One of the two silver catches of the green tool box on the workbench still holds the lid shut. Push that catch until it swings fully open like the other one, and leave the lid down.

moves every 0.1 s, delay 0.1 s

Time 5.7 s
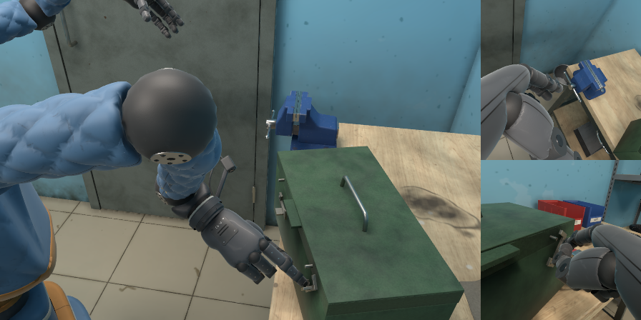C536 R518641360563578499537469413000t536578594i529605623m506540565r487538560e484555336 L457575487555561443459461418096t517513622i529394624m506393625r482393621e365581528

R500513494i501506497
R499513497i500504498
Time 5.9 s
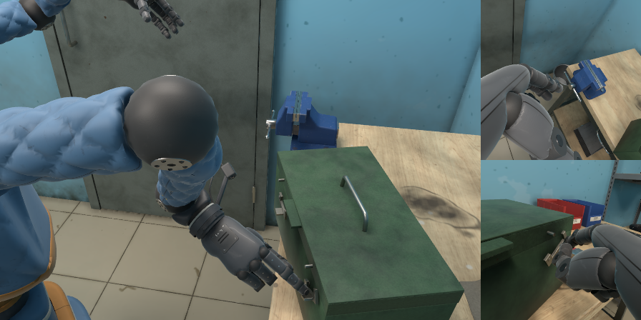C536 R519643359563578498537468413000t536578594i530611620m506540565r487538560e485557336 L457575487555561443459461418096t517513622i529394624m506393625r482393621e365581527

R499513499
R499513499i500502499
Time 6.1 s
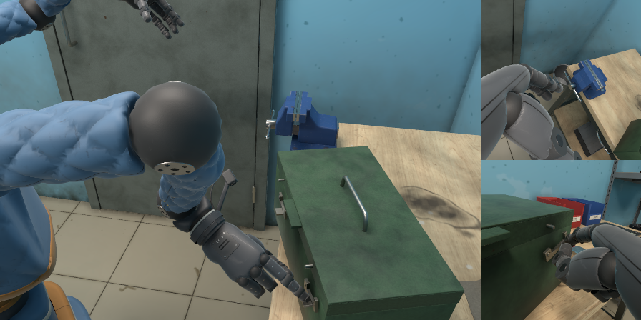C536 R519646359563578498537468413000t536578594i530614619m506540565r487538560e485559337 L457575487555561443459461418096t517513622i529394624m506393625r482393621e365581527

R499511498i500501500
R498507498i500501500
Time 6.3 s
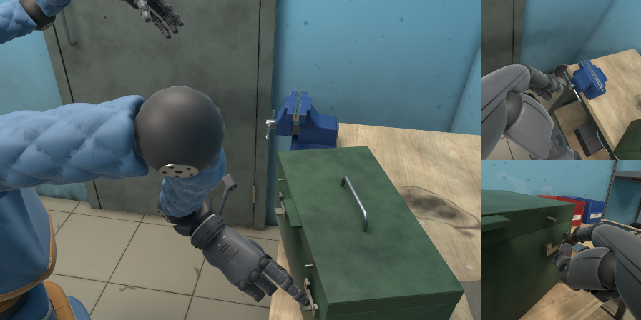C536 R519648359563577498537468413000t536578594i530616617m506540565r487538560e486560339 L457575487555561443459461418096t517513622i529394624m506393625r482393621e365581528

Ri500498501
Ri500495502
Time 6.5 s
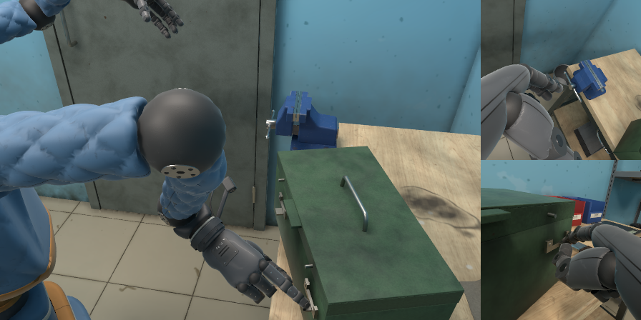C536 R518649359564577498537467413000t536578594i530619616m506540565r487538560e486561339 L457575488556561443459461418096t517513622i529394624m506393625r482393621e365581528

R499503497i499494503
R499502497i499493504
R498497497i499492504
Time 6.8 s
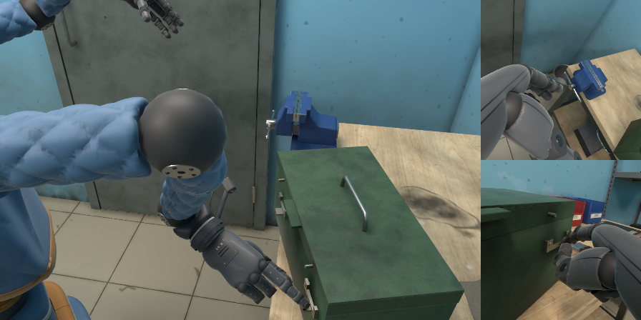C536 R519649359564577497537467413000t536578594i530618616m506540565r487538560e486561339 L457575487555561443459461418096t517513622i529394624m506393625r482393621e365581528

R496491498i499491504
R488486501i499491504
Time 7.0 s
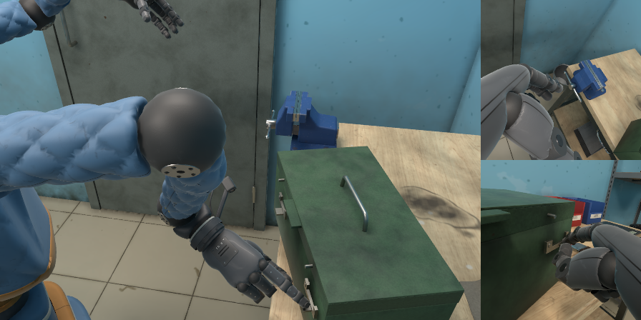C536 R518648359563578498537467413000t536578594i530615619m506540565r487538560e485559338 L457575487555561443459461418096t517513622i529394624m506393625r482393621e365581528

R478482505i499491504
R469481511i500498501
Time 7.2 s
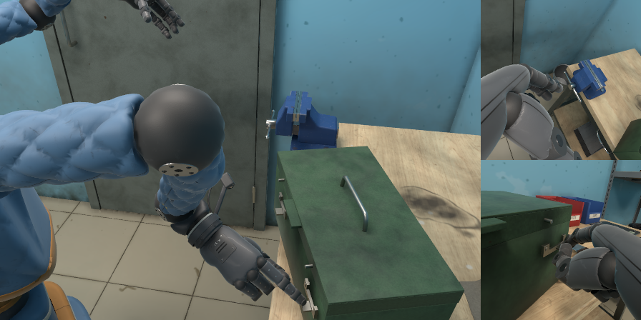C536 R515645359562578498537469412000t536578594i529609621m506540565r487538560e485557337 L457575487555561443459461418096t517513622i529394624m506393625r482393621e365581527

R464481516i500502499
R464482517
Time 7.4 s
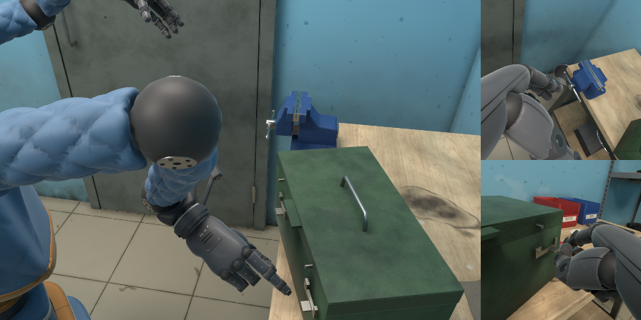C536 R508641362562578499537469412000t536578594i529607622m506540565r487538560e485555341 L457575487555561443459461418096t517513622i529394624m506393625r482393621e365581528

R466484516i500503499
R473487512
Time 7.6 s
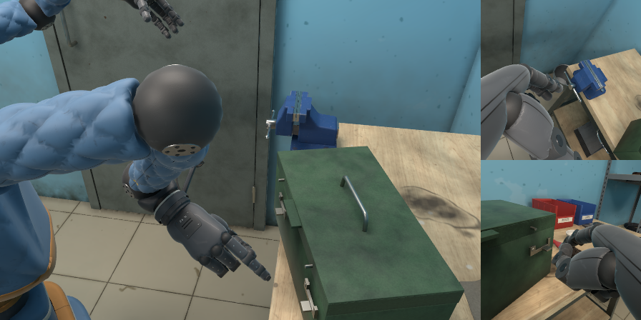C536 R500637366562578499537469412000t536578594i529609621m506540565r487538560e485555345 L457575487555561443459461418096t517513622i529394624m506393625r482393621e365581528

R480490508
R489494504 L499499499
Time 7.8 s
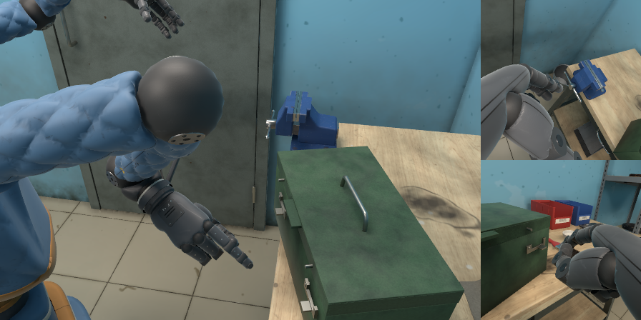C536 R495634368562578498537469412000t536578594i530610621m506540565r487538560e485554348 L457575487555561443459461418096t517513622i529394624m506393625r482393621e365581528

hold
hold
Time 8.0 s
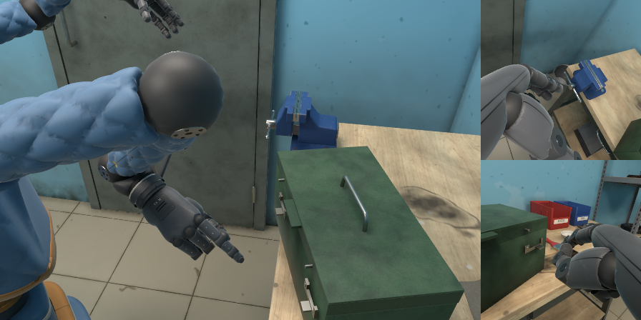C536 R493634369562578498537469412000t536578594i530610621m506540565r487538560e485554349 L457575487555561443459461418096t517513622i529394624m506393625r482393621e365581527

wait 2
R499499500
Rt499493508i500499500m500499504r500499501
Rt496472523i500498501m500501523r501497514
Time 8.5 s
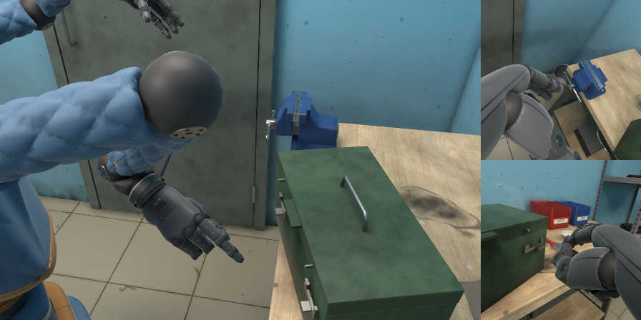C536 R493634369562578498537469412000t536577595i530610621m506540565r487538560e485554349 L457575487555561443459461418096t517513622i529394624m506393625r482393621e365581528

Rt490438530i500497502m500527551r500510545
Rt485428521i500497503m500560553r497548559
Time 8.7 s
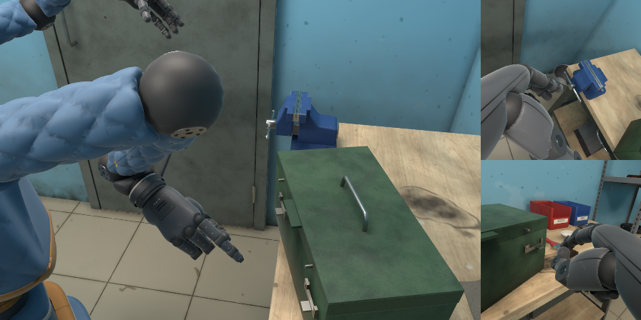C536 R493634369562578498537469412000t534561610i529609621m506539581r487534569e485554349 L457575487555561443459461418096t517513622i529394624m506393625r482393621e365581528

Rt485438505m500557533r495564544
Rt490464496m500537508r495557515
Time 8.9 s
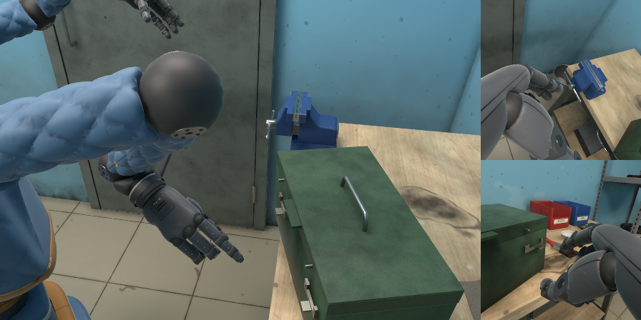C536 R493634369562578498537469412064t524512627i529608623m506578623r486562617e485554349 L457575487555561443459461418096t517513622i529394624m506393625r482393621e365581528

Rm500518499
Rm500510499r499513498
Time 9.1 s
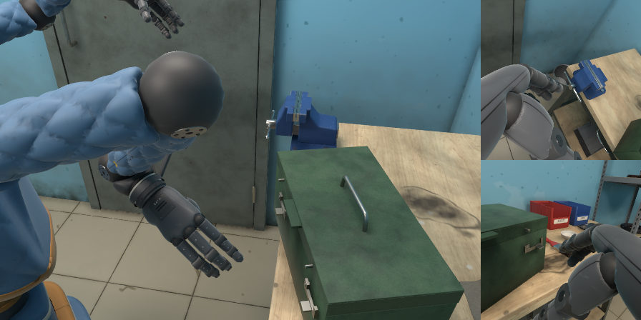C536 R493634369562578498537469412095t518491623i529605624m506599625r483599623e485554349 L457575487555561443459461418096t517513622i529394624m506393625r482393621e365581528

hold
hold
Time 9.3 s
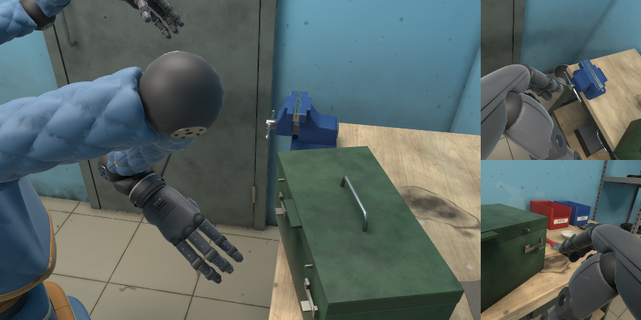C536 R493634369562578498537469412096t517488622i529605624m506606625r482606621e485554349 L457575487555561443459461418096t517513622i529394624m506393625r482393621e365581528

hold
hold
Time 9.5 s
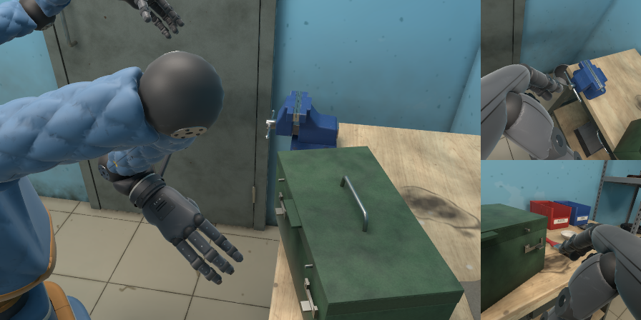C536 R493634369562578498537469412096t517488622i529605624m506607624r482607621e485554349 L457575487555561443459461418096t517513622i529394624m506393625r482393621e365581528

hold
hold
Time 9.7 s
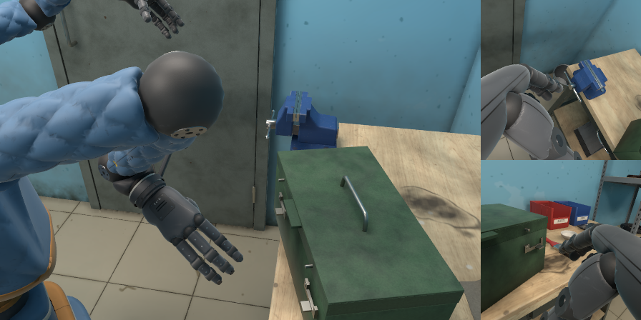C536 R493634369562578498537469412096t517488622i529605624m506607624r482607621e485554349 L457575487555561443459461418096t517513622i529394624m506393625r482393621e365581528

hold
hold
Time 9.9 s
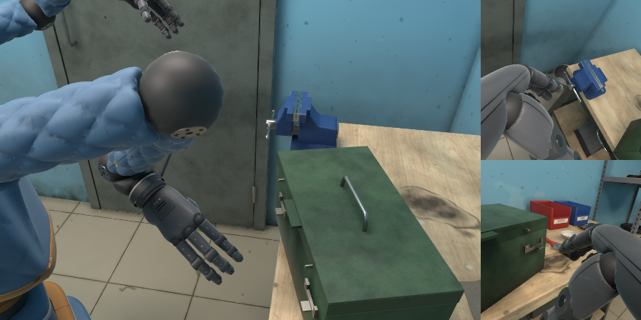C536 R493634369562578498537469412096t517488622i529605624m506607624r482607621e485554349 L457575487555561443459461418096t517513622i529394624m506393625r482393621e365581528

hold
hold
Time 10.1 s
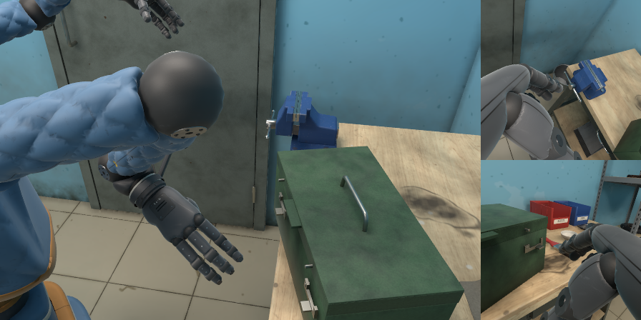C536 R493634369562578498537469412096t517488622i529605624m506607624r482607621e485554349 L457575487555561443459461418096t517513622i529394624m506393625r482393621e365581528

done
